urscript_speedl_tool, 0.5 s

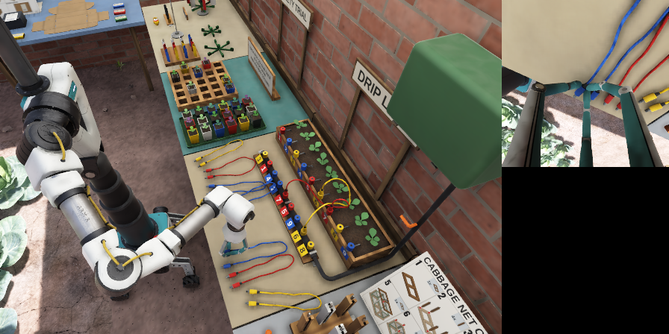R -89 1115 468, -15 99 -4, 29 0 -96, 8, tips 0 -15 198, 5 5 197, -5 7 197. Base. Camera 1156, -1 79 62, 100 1 0

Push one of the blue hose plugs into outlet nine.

speedl(in_tool([0.128, -0.023, -0.071, 0.00, 0.71, -0.16]), a=5)
rq_move(255)
set_thumb([0.000, 0.000, 0.000])
set_index([0.000, 0.000, 0.000])
set_middle([0.000, 0.000, 0.000])
set_base([0.000, 0.000, 0.000])
